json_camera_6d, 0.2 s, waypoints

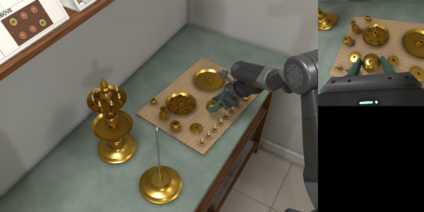R 222 -7 1412, -56 37 74, 40 -67 63, 57. Base. Camera 1912, -4 -70 -72
{"arm": {"position": [0.222, -0.007, 1.412], "rotation": [-0.729, -0.647, -0.223, 0.397, -0.665, 0.633], "gripper": 0.057}, "base": [0.000, 0.000, 0.000]}

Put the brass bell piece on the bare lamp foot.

{"arm": {"position": [0.202, -0.014, 1.368], "rotation": [-0.746, -0.610, -0.266, 0.324, -0.682, 0.656], "gripper": 0.047}, "base": [0.000, 0.000, 0.000]}
